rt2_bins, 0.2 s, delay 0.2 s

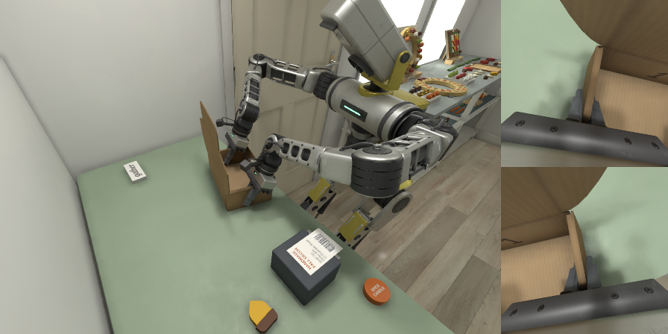R 486 -200 27, 47 0 -88, -1 -100 0, 9. L 492 35 27, 47 -1 -88, -2 -100 0, 9. Base. Camera 688 545 580, -30 -73 -61, -93 37 1

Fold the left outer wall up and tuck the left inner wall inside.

0 128 128 128 128 128 128 238 128 128 128 128 128 128 255 128 128 128
